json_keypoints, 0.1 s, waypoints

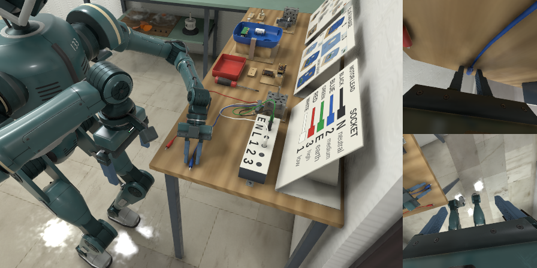R 411 -128 242, 0 0 -100, 0 -100 0, 110. L 450 100 16, 19 -65 -74, 96 29 0, 27. Base. Camera 725 -427 730, -29 64 -71, 90 43 1
{"right": {"points": [411.3, -127.9, 362.1, 411.4, -62.9, 242.1, 411.4, -192.9, 242.1]}, "left": {"points": [427.3, 177.9, 104.1, 473.1, 107.0, 15.6, 427.7, 93.3, 15.7]}, "base": [0.0, 0.0, 0.000]}

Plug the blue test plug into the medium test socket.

{"right": {"points": [411.4, -127.9, 362.4, 411.4, -62.9, 242.4, 411.4, -192.9, 242.4]}, "left": {"points": [426.1, 177.5, 102.6, 472.6, 107.0, 14.0, 427.1, 92.9, 14.2]}, "base": [0.5, -0.1, 0.000]}
